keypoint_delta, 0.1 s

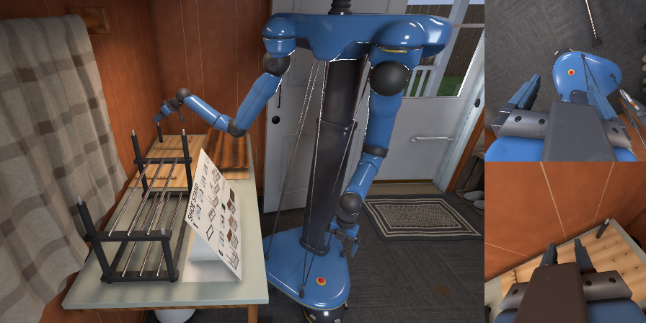R -462 540 1400, -74 63 23, 29 0 96, 36. L 380 836 762, 0 100 0, -82 0 57, 94. Base. Camera 1549, 0 50 86, 100 1 0

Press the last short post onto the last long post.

R492517544500499516508499513 B500500500
